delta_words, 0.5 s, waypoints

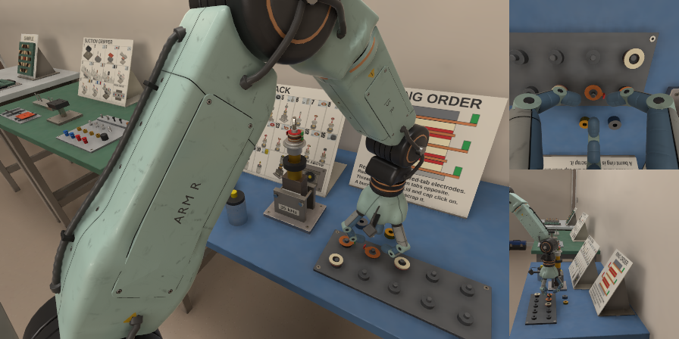R 220 506 425, 0 100 -1, -45 1 90, 40, tips 0 -29 132, 24 14 133, -24 13 133. Base. Camera 559, -5 57 82, 100 8 0

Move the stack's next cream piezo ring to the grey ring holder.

R up 6 away 1 tipaway 0 open 2t500498503i503502503m497502503 B500500500
